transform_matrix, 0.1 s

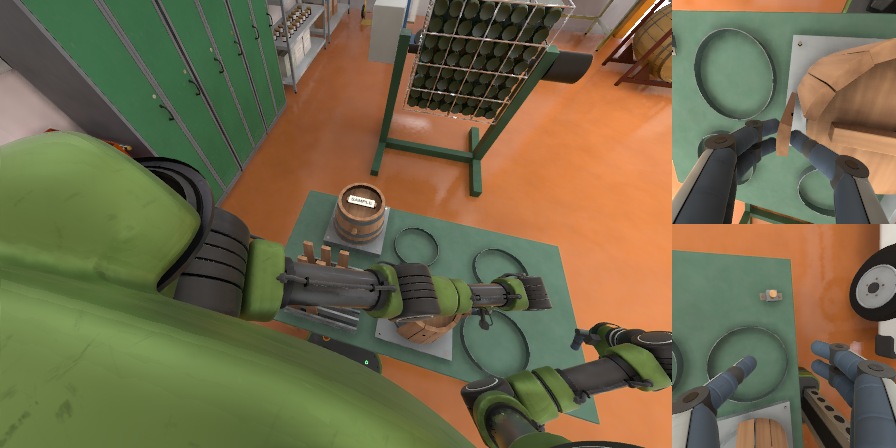R 427 -575 264, -23 -26 -94, -93 -24 30, 59, tips 0 -39 145, 12 37 146, -12 37 146. L 437 -287 207, 5 -19 -98, -24 95 -20, 8, tips 0 13 144, 12 -12 146, -12 -12 146. Base. Camera 93 30 1004, 44 25 -86, 50 -87 0
right matrix: 0.298 -0.926 -0.233 0.427 -0.936 -0.235 -0.263 -0.575 0.188 0.296 -0.936 0.264; gripper: 0.059; thumb: 0.000 -0.039 0.145; index: 0.012 0.037 0.146; middle: -0.012 0.037 0.146
left matrix: -0.969 -0.240 0.052 0.437 -0.246 0.951 -0.190 -0.287 -0.004 -0.197 -0.980 0.207; gripper: 0.008; thumb: 0.000 0.013 0.144; index: 0.012 -0.012 0.146; middle: -0.012 -0.012 0.146
base: 0.000 0.000 0.000

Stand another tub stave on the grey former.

right matrix: 0.298 -0.926 -0.233 0.427 -0.936 -0.235 -0.262 -0.575 0.188 0.296 -0.936 0.264; index: 0.012 0.038 0.146; middle: -0.012 0.038 0.146
left matrix: -0.970 -0.239 0.053 0.436 -0.245 0.951 -0.189 -0.286 -0.005 -0.197 -0.980 0.204; gripper: 0.000; thumb: 0.000 0.003 0.140; index: 0.012 -0.002 0.142; middle: -0.012 -0.004 0.143
